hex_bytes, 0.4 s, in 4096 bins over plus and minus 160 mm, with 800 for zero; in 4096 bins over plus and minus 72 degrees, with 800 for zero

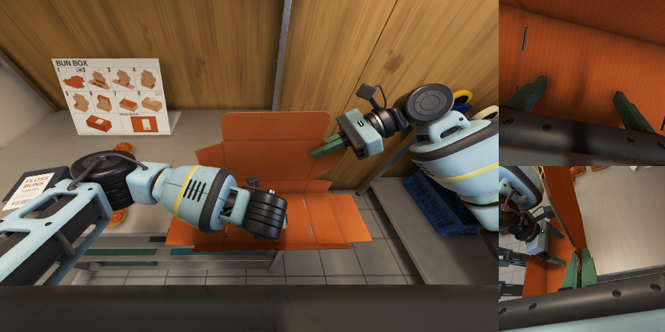R 167 297 296, -81 58 -3, -2 3 100, 3. L 26 477 192, 0 94 33, 100 0 1, 105. Base. Head 0 50. Camera 1315, 0 77 64, 100 0 0

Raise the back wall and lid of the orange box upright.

79469F84D8057FF7F6FFF800800800800800800093800800800800800
